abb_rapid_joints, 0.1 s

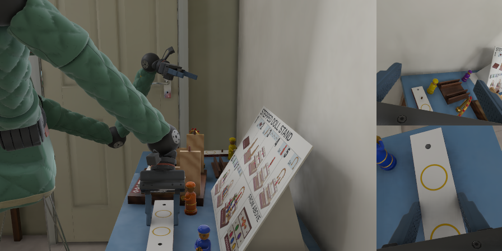R joints 6 131 -34 135 -97 73 148, 381 -668 46, -21 -52 -83, -93 38 0, 54. L joints 57 25 -25 121 -117 71 19, 749 27 324, 56 -79 -26, -79 -60 15, 110. Torso joints 452. Camera 118 -1446 468, 38 90 -22, 92 -39 -1
T_ROB_R: MoveAbsJ [6.2,130.5,-34.0,134.7,-96.7,73.0,147.9], vmax, fine, tool0;
T_ROB_R: g_MoveTo 54.3;
T_ROB_L: MoveAbsJ [56.5,25.2,-24.9,120.5,-117.2,71.4,19.0], vmax, fine, tool0;
T_ROB_L: g_MoveTo 110.0;
Set_torso [452.3];

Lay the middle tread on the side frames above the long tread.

T_ROB_R: MoveAbsJ [6.1,130.5,-33.8,134.7,-96.6,73.1,147.9], vmax, fine, tool0;
T_ROB_R: g_MoveTo 44.4;
